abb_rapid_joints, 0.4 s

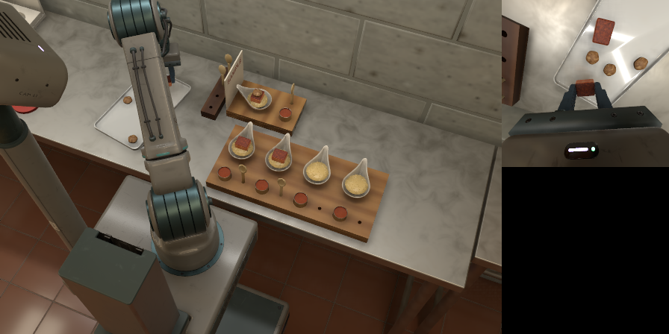R joints -38 47 -5 92 5 40 0, 529 314 51, 1 0 -100, -50 87 -1, 34. Torso joints 555. Base. Camera -364 -349 1279, 49 22 -85, 39 -92 -1
MoveAbsJ [-37.5,47.3,-5.1,92.3,5.1,40.1,0.2], vmax, fine, tool0;
g_MoveTo 34.3;
Set_torso [555.1];
Set_base [0.0,0.0,0.0];

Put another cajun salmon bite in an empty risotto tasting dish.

MoveAbsJ [-33.2,31.1,-7.5,109.5,5.9,39.4,-1.9], vmax, fine, tool0;
g_MoveTo 32.6;
Set_base [-0.1,0.0,0.0];
